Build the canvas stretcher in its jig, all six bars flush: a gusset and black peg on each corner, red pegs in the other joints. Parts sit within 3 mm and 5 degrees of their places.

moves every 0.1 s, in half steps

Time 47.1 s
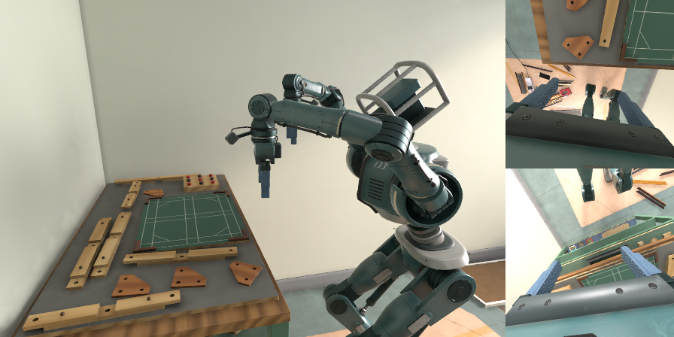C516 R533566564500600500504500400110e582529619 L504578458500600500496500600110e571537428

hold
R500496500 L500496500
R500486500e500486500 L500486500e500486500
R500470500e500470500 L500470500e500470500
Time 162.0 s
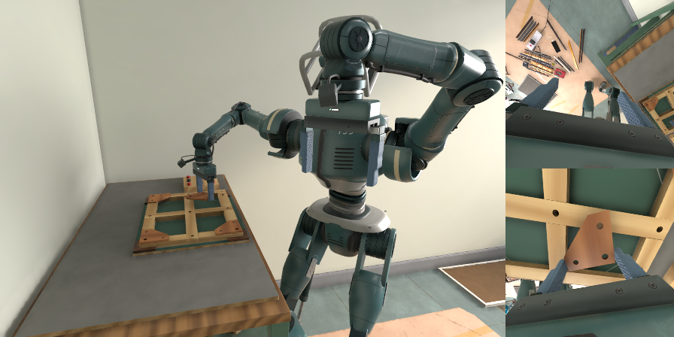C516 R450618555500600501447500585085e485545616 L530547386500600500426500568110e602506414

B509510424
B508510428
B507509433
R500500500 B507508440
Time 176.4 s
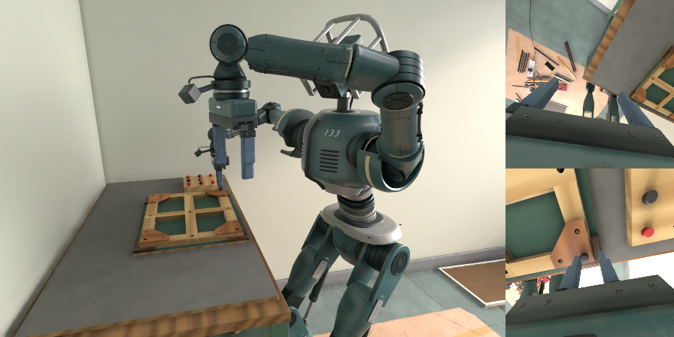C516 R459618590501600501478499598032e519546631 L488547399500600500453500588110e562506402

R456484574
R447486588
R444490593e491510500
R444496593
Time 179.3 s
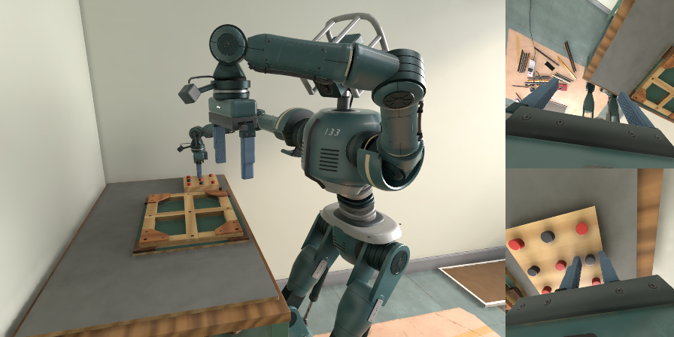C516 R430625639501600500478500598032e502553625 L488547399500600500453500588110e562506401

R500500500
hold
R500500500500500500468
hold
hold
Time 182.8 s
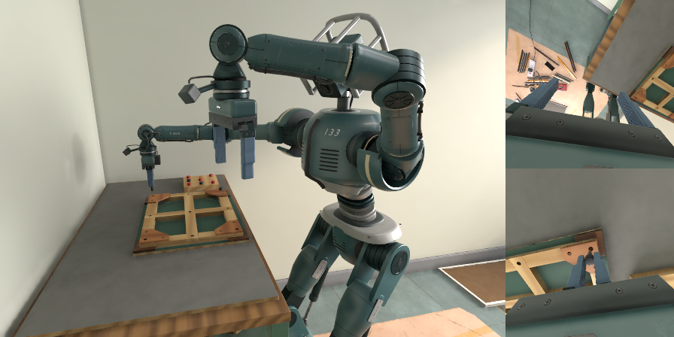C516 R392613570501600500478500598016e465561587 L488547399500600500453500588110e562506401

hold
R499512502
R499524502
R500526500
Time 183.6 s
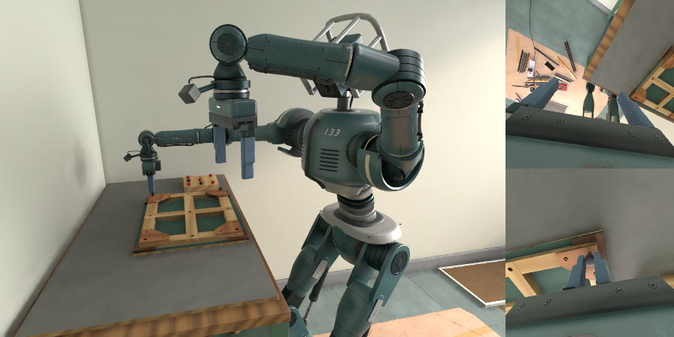C516 R392619571501600500478500598016e465563587 L488547399500600500453500588110e562506401

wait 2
R500500500
R500502500
R501510498
R501516498
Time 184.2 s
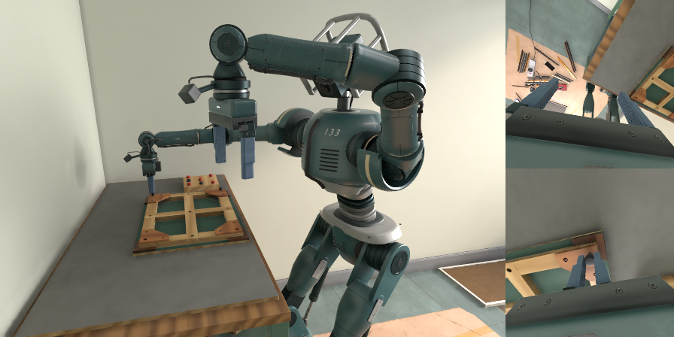C516 R392620571501600500478500598016e465563587 L488547399500600500453500588110e562506401

R500520500
R500520500
R500514500
hold
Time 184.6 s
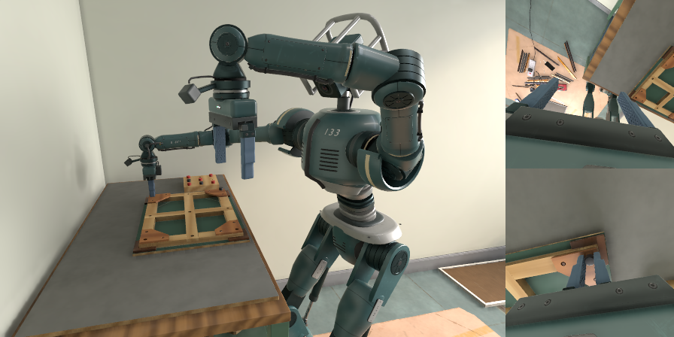C516 R392624571501600500478500598016e465565586 L488547399500600500453500588110e562506401

hold
R498500499500500500516
hold
hold
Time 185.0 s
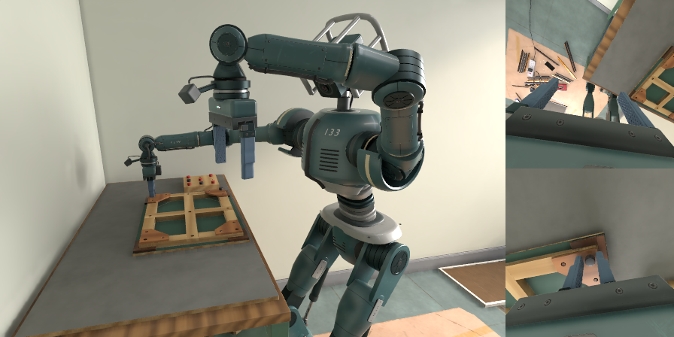C516 R392624571501600500478500598029e465565586 L488547399500600500453500588110e562506401

hold
R500492500
R500478500
R506472510
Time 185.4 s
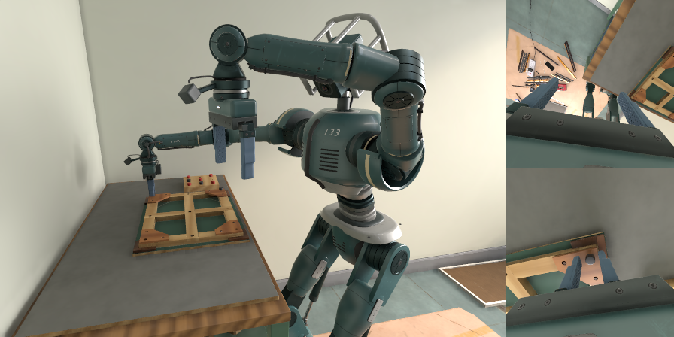C516 R392622570501600500478500598032e465564586 L488547399500600500453500588110e562506401

R517478529
R527484554
R537486574
R546488588500500500500
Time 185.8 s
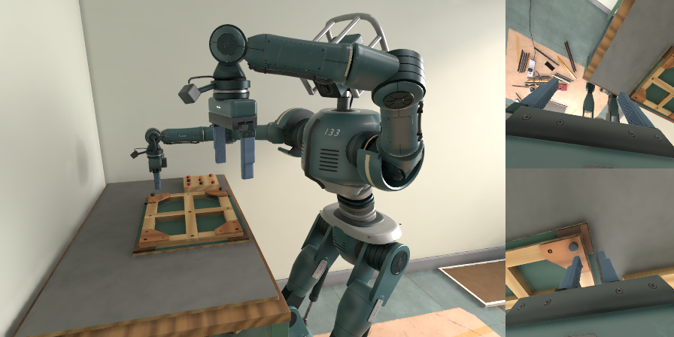C516 R397617581501600500478500598032e470562597 L488547399500600500453500588110e562506401

R550490592
R548494591
R547498593
R547504593
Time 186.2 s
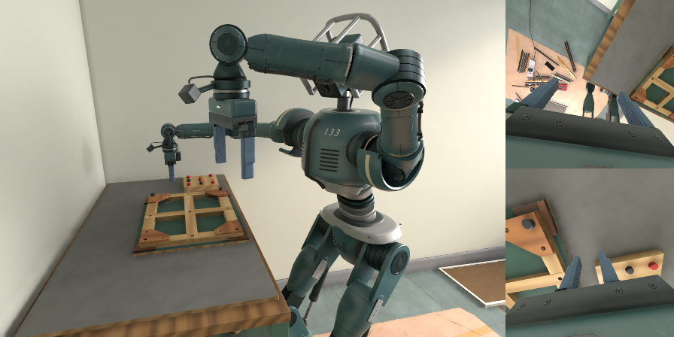C516 R407616598501600500478500598032e482560612 L488547399500600500453500588110e562506401

R547506593
R544508582
R537508570
R525506548
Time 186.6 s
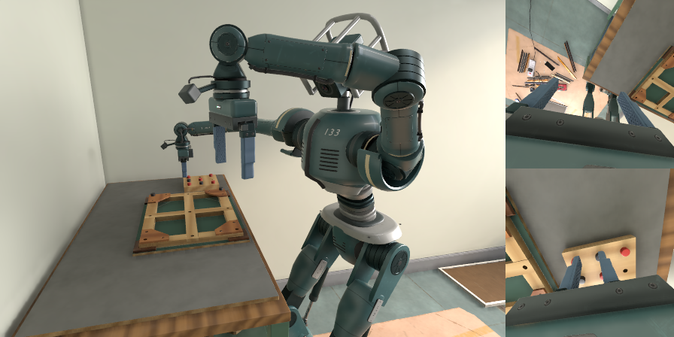C516 R417617619501600500478500598032e492557620 L488547399500600500453500588110e562506401

R515504528
R505502512
hold
hold
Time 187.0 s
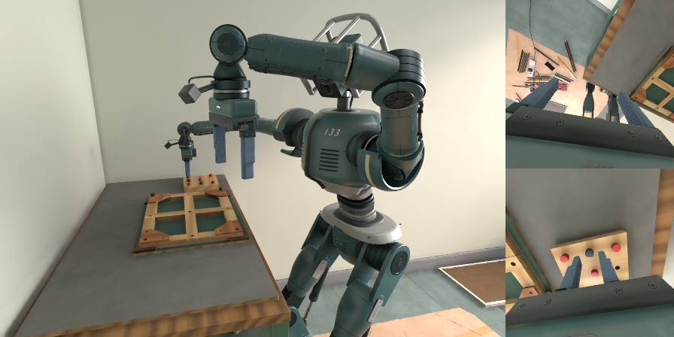C516 R419618623501600500478500598032e494556621 L488547399500600500453500588110e562506401

R500500500
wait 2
R502512501
R503522499
R503526499
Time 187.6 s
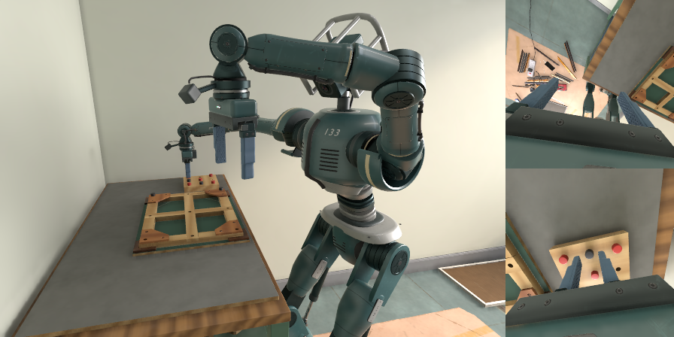C516 R420620623501600500478500598032e494556621 L488547399500600500453500588110e562506401

R503522499
R501520498
R500520500
hold
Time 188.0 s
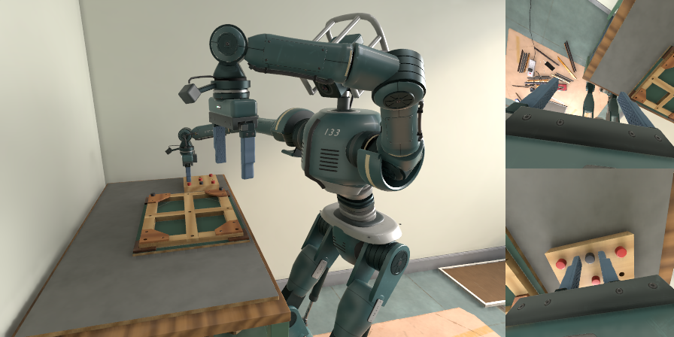C516 R420624623501600500478500598032e494557621 L488547399500600500453500588110e562506401

R500504500
hold
hold
R500500500500500500468
hold
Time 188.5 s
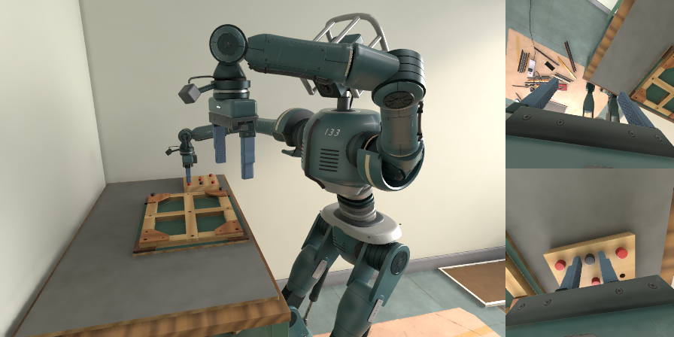C516 R420625623501600500478500598027e494557621 L488547399500600500453500588110e562506401

hold
hold
hold
hold
R500494500
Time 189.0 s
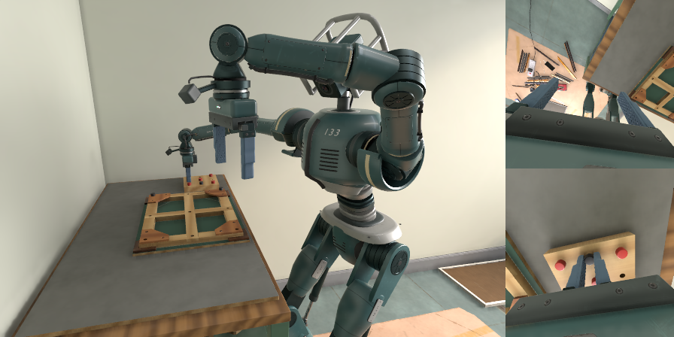C516 R420625623501600500478500598016e494557621 L488547399500600500453500588110e562506401

R500484500
R500472500
R500466500
R500462496
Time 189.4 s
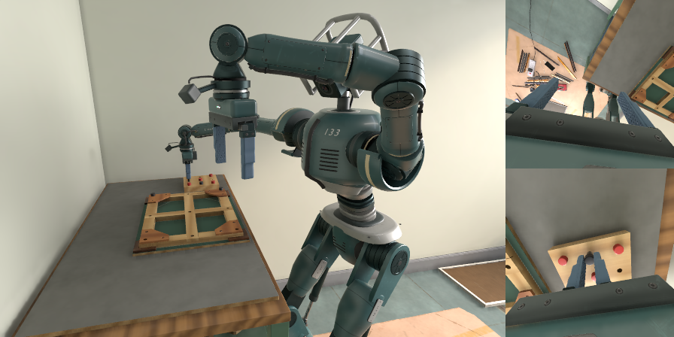C516 R420621623501600500478500598016e494556621 L488547399500600500453500588110e562506401

R499462488
R499464470
R497472447
R497480425
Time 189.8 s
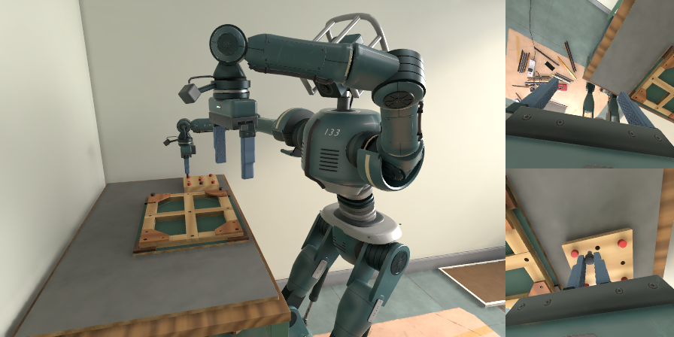C516 R420613618501600500479500598016e494556621 L488547399500600500453500588110e562506401

R497486404
R497490395
R496492393500500500500
R496494393
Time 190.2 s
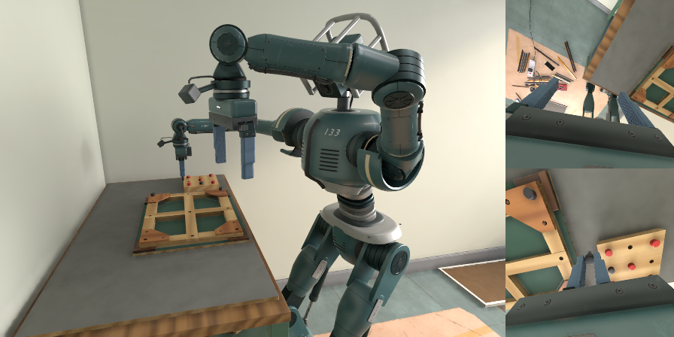C516 R419610597501600501479499598016e489557618 L488547399500600500453500588110e562506401

R496494393e461504471
R497494395e460506464
R495494394e456512458
R497498394e454514453
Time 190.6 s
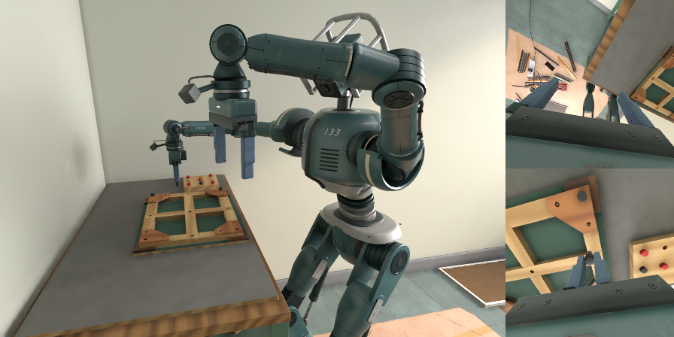C516 R417609571501600501479500598016e481560610 L488546399500600500453500588110e562506401

R497498394e454512448
R497500395e456512445
R495500394e455508437
R496500393
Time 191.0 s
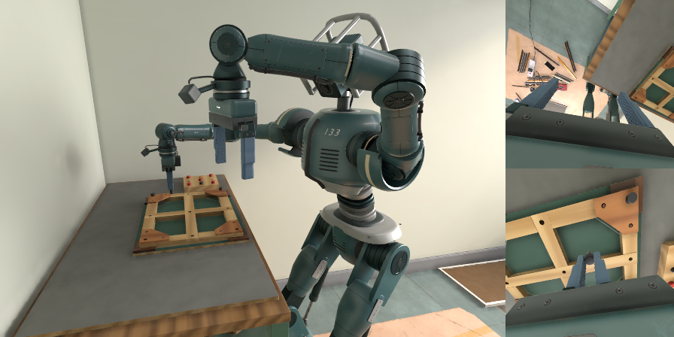C516 R417609551501600501479499598016e471562598 L488547399500600500453500588110e562506401

R496500393
R495504394
R496504393
R496504393
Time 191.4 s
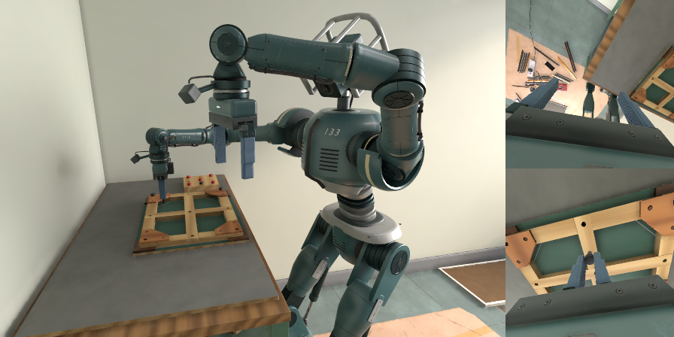C516 R416609527501600501479499598016e463563581 L488547399500600500453500588110e562506401

R497506394
R497508395
R495508394
R495506394
